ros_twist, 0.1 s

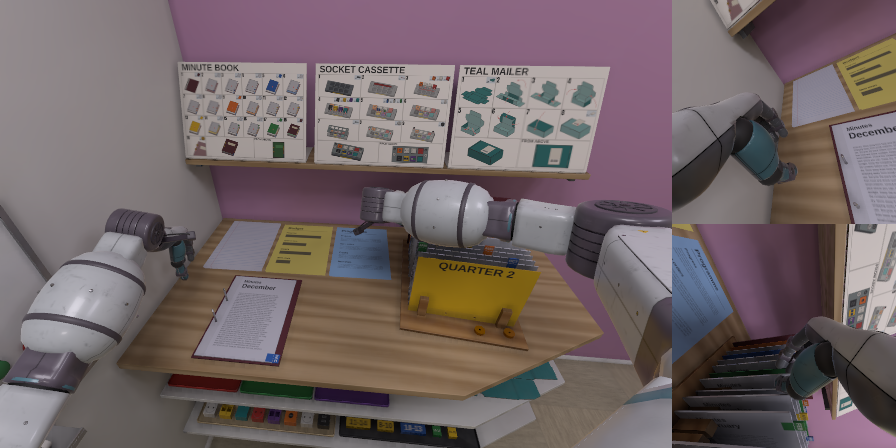R 731 -607 210, -20 -70 -69, 88 -44 19, 13, tips 22 42 153, 34 75 155, 9 74 154. L 896 65 157, 6 -2 -100, -98 20 -6, 52, tips 21 -22 153, 30 -94 154, 6 -95 154. Base. Head -26 34. Camera 125 -38 735, 75 -36 -56, -44 -90 0

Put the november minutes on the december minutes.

right_twist: {linear: {x: -0.002, y: -0.006, z: 0.000}, angular: {x: 0.00, y: 0.00, z: 0.00}}
right_gripper: {position: 0.015}
right_thumb: {thumb_x: 0.000, thumb_y: 0.000, thumb_z: 0.000}
right_index: {index_x: 0.000, index_y: 0.000, index_z: 0.000}
right_middle: {middle_x: 0.000, middle_y: 0.000, middle_z: 0.000}
left_twist: {linear: {x: 0.000, y: 0.000, z: 0.000}, angular: {x: 0.00, y: 0.00, z: 0.00}}
left_gripper: {position: 0.052}
left_thumb: {thumb_x: 0.000, thumb_y: 0.000, thumb_z: 0.000}
left_index: {index_x: 0.000, index_y: 0.000, index_z: 0.000}
left_middle: {middle_x: 0.000, middle_y: 0.000, middle_z: 0.000}
cmd_vel: {linear: {x: 0.000, y: 0.000}, angular: {z: 0.00}}
head: {pan: 0.00, tilt: 0.00}
